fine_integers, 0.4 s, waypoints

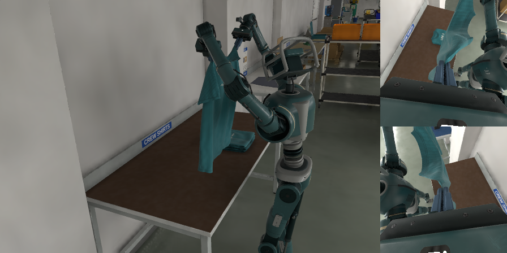R 367 -182 1559, 16 70 -70, 99 -11 12, 3. L 374 171 1558, 16 -70 -70, -99 -11 -12, 3. Base. Camera -242 1630 1829, 43 -83 -37, -90 -44 -5
36707,-18166,155949,-18604,-17510,-8998,251,37364,17086,155755,18588,-17522,8914,290,0,0,0

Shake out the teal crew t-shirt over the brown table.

42583,-18131,147310,-18577,-17447,-8887,0,43284,17027,147025,18489,-17496,8825,519,12,1,0
